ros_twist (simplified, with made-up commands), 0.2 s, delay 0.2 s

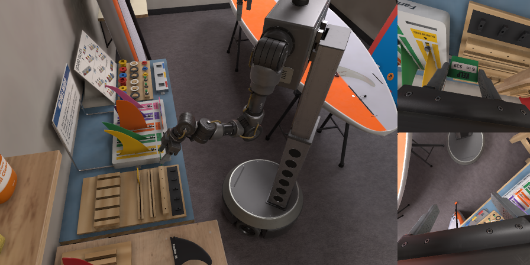R 302 -97 507, 0 0 -100, 0 100 0, 110. L 401 533 105, 44 35 -83, -61 79 1, 59. Base. Camera -126 1166 1105, 32 -60 -73, -89 -46 -1

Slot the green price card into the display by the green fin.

right_twist: {linear: {x: 0.000, y: 0.000, z: 0.000}, angular: {x: 0.00, y: 0.00, z: 0.00}}
right_gripper: {position: 0.110}
left_twist: {linear: {x: 0.114, y: -0.200, z: -0.026}, angular: {x: 0.00, y: 0.00, z: 0.00}}
left_gripper: {position: 0.056}
cmd_vel: {linear: {x: 0.000, y: 0.000}, angular: {z: 0.00}}
